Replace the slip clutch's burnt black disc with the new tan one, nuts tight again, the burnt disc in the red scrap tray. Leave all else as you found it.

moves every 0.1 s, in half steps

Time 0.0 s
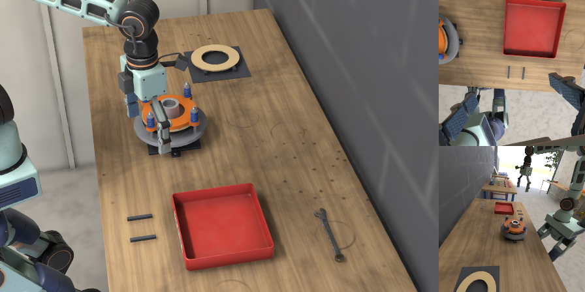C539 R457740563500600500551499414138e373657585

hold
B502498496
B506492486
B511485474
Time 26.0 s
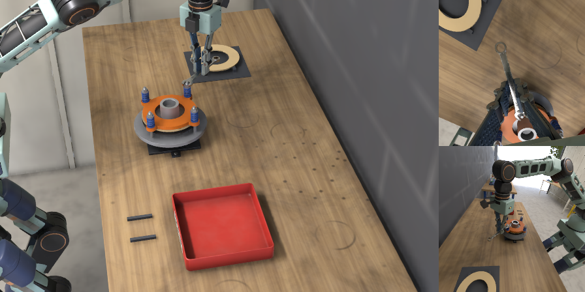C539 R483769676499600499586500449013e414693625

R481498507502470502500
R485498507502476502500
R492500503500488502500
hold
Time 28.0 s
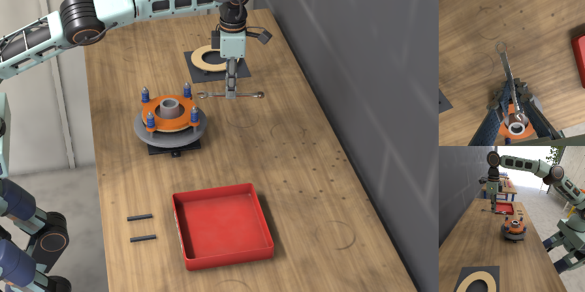C539 R504762635499600501498500400013e419701616

R512534465498520500500e503512485
R500532490
R498524498
R498512500500500498500
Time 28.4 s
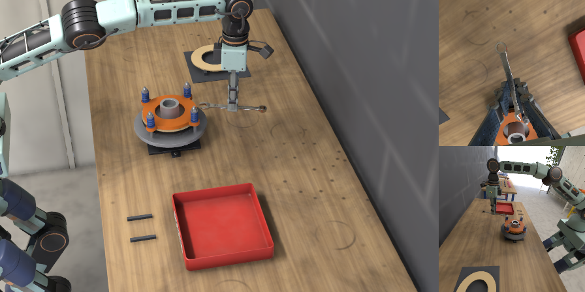C539 R504769632498600500493500400013e420703614

hold
hold
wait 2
R496500499
R489500498
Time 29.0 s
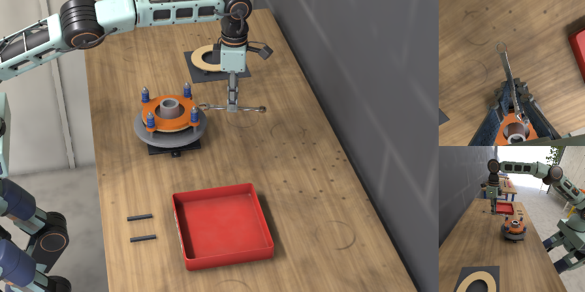C539 R504769632499600500493500400013e419701613

R487498498
R487496498
R492498499
R494500501
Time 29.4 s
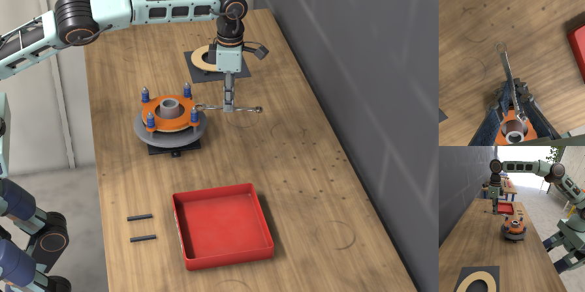C539 R501769632499600500493500400013e417698611

hold
R498498500
R496500501
R492500499
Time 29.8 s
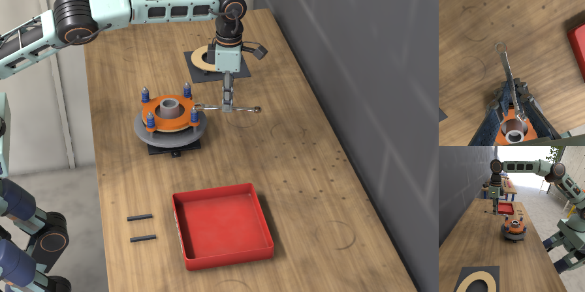C539 R500769632499600500493500400013e416697611

R489500498
R489502496
R489502498
hold
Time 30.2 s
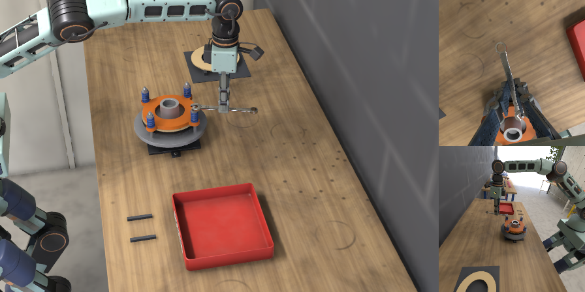C539 R498769631499600500493500400013e415695609

R498500498
hold
hold
R501500504500496500500
R500500510500490500500
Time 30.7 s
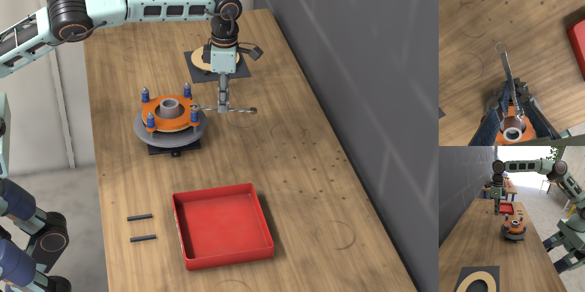C539 R498769631499600500494500400013e415695609

R499500516500484500500
R499500516500482500500
R499500516502482500500
R499500514502484500500
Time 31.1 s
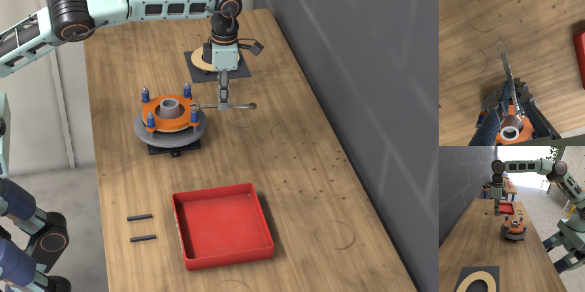C539 R498769634499600499507500400013e415695610

R498500511502490500500
hold
hold
hold
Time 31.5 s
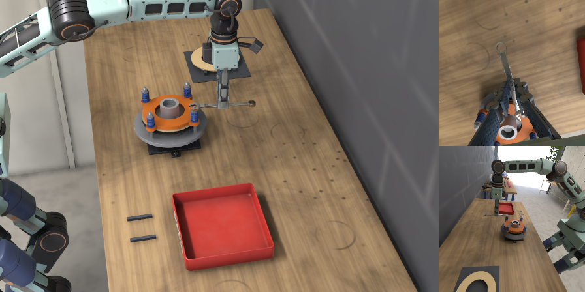C539 R498769635499600500513500401013e415695610

R505500503500500500500
R509500506
R518500511500496500500
R524496512500494500500
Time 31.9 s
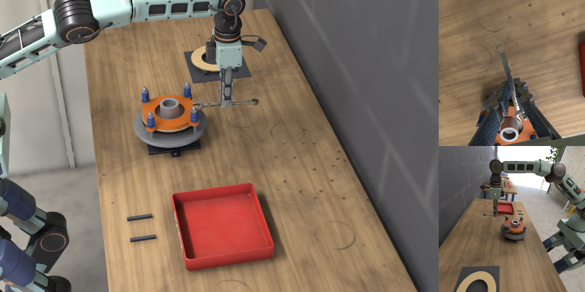C539 R500769637498600500515500401013e417698613

R522480508500496500500
R516464499500502500500
R513468481500526498500
R512486467500546500500
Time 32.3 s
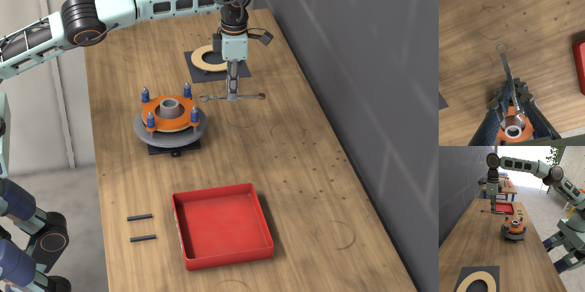C539 R504763635499600500504500400013e420702617

R507510472500536500500
R499530484
R497530494
R498520498
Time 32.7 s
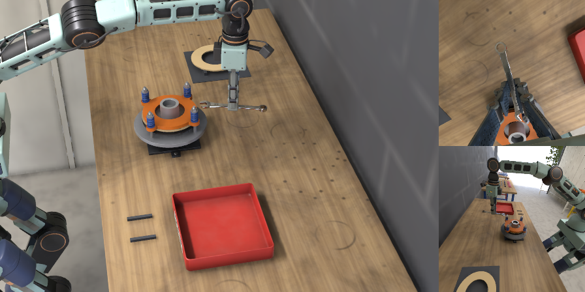C539 R504768632499600500492500400013e420702614

R498510500
hold
hold
R498500498
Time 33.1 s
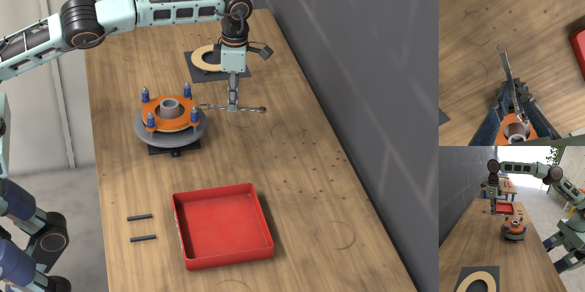C539 R504769632499600500492500400013e419702614

R493500497
R489500498
R487498498
R487498498
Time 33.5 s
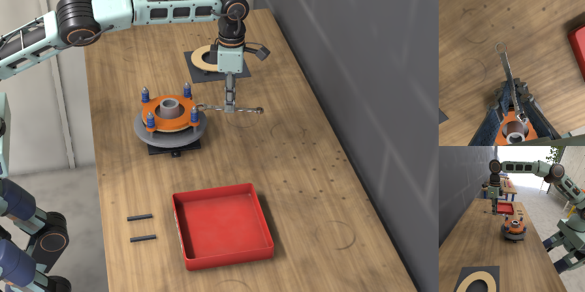C539 R502769632499600500492500400013e418699612

R492500499
R496500501
hold
R496498503
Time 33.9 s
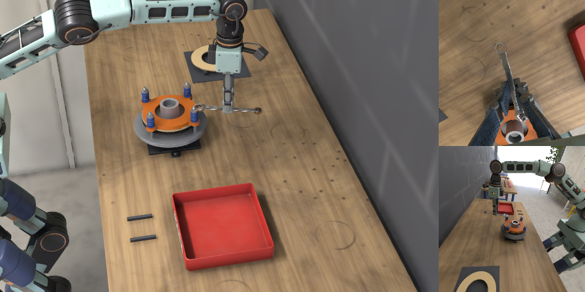C539 R501769632499600500493500400013e417698611

R494498501
R490500500
R489502496
R489502496
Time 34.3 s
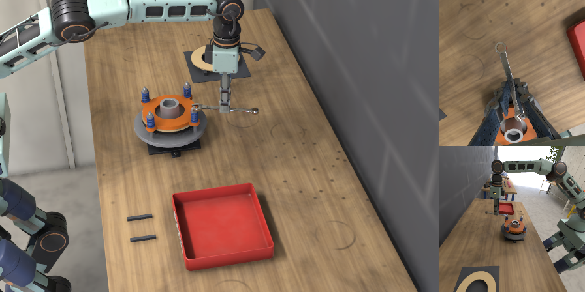C539 R499769631499600500492500400013e415696610

R491502497
Re498500490
hold
hold
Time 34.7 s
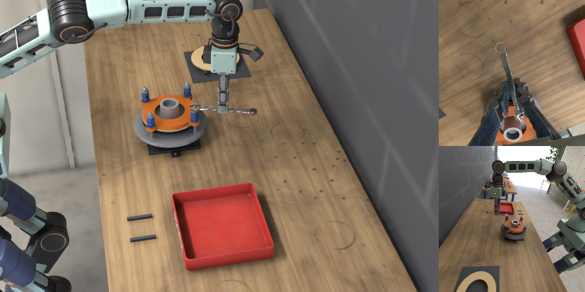C539 R498769631498600500492500400013e415695609

hold
R501502504500496500500
R500502510500490500500
R499500516500484498500
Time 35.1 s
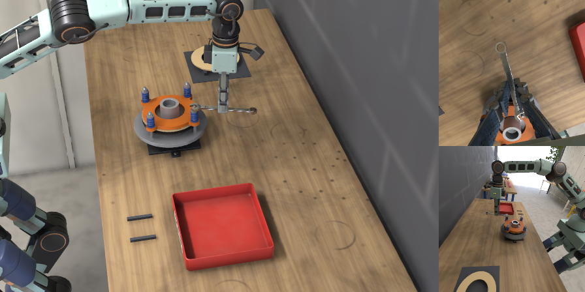C539 R498769632498600500498500400013e415696609

R499500518500482498500
R499500516502482500500
R499500514502484500500
R498500511502490500500
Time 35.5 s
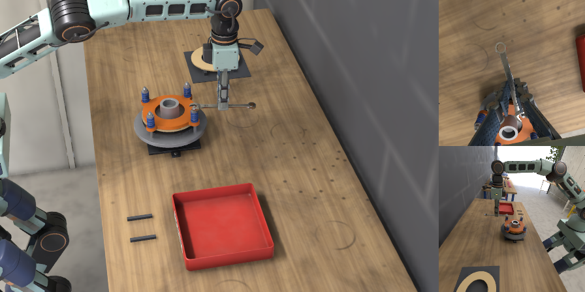C539 R498769635498600499511500401013e415696610

hold
R500500502
hold
hold
R505500505
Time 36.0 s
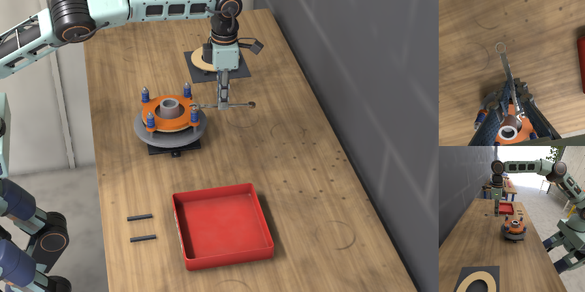C539 R498769635498600500512500401013e415696610

R512500508500500498500
R518500511500496500500
R522496512500494500500
R522480508500496500500
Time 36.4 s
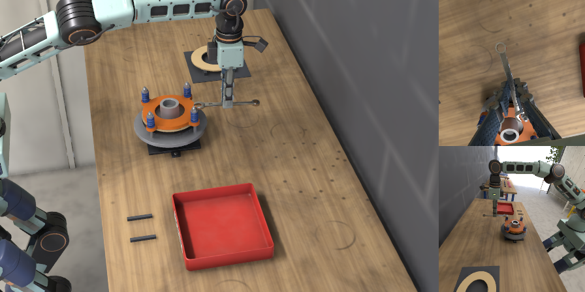C539 R501769637498600500515500401013e418700614

R516462501500502500500
R513466481500526498500
R511486468500546500500
R507512470500534500500
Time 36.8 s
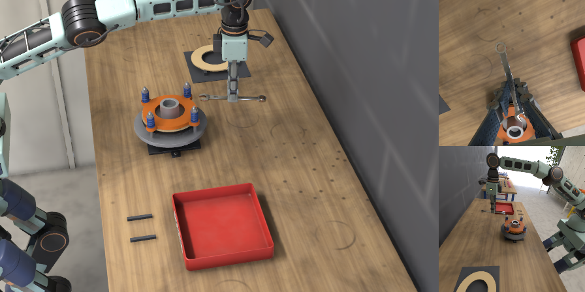C539 R504763634499600500498500400013e420703616

R501530484
R497530494
R496520499500500500500
hold
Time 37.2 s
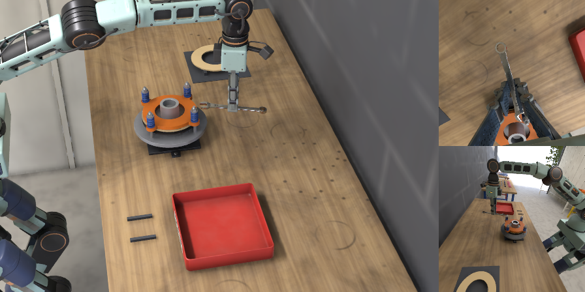C539 R504769632498600500492500400013e420702614

R500502500
hold
hold
R498500498
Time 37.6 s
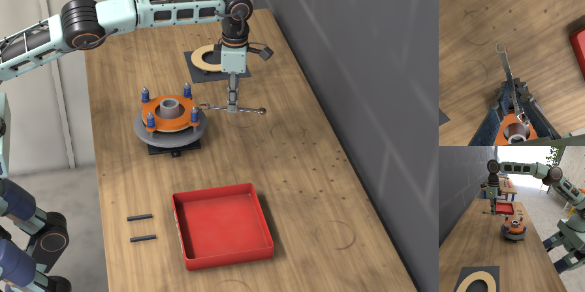C539 R504769632498600500492500400013e420702613

R493500497
R489500498
R487500498
R487498498
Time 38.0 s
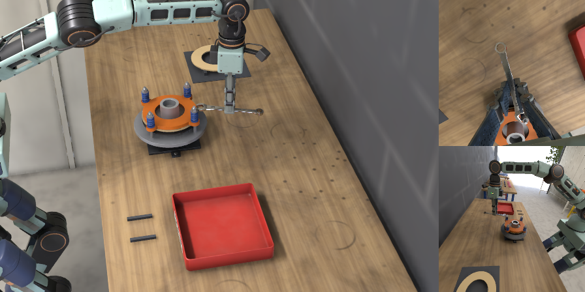C539 R502770632499600500492500400013e418700612

R492498499
hold
R496500501
hold
